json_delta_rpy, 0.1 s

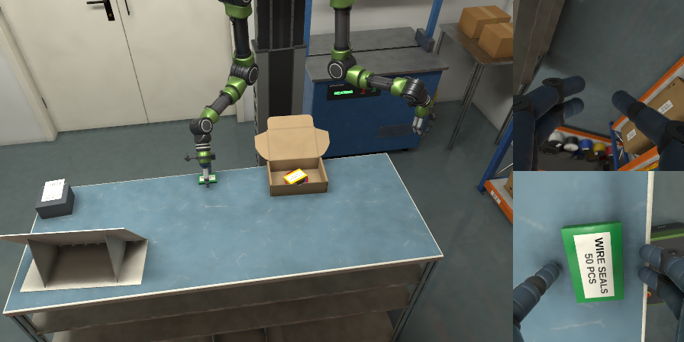R 371 -429 817, 0 0 -100, -100 8 0, 75, tips 0 -46 145, 12 46 146, -12 45 147. L 410 537 935, 20 14 -97, -35 93 6, 25, tips 0 21 145, 12 -21 146, -12 -21 146. Base. Camera 1657 -419 2055, -71 12 -69, 19 98 -3

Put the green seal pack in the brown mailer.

{"right": {"grip": 0.55, "thumb": {"thumb_x": 0.0, "thumb_y": 5.2, "thumb_z": 0.0}, "index": {"index_x": 0.0, "index_y": -4.3, "index_z": 0.0}, "middle": {"middle_x": 0.0, "middle_y": -4.8, "middle_z": -0.3}}}
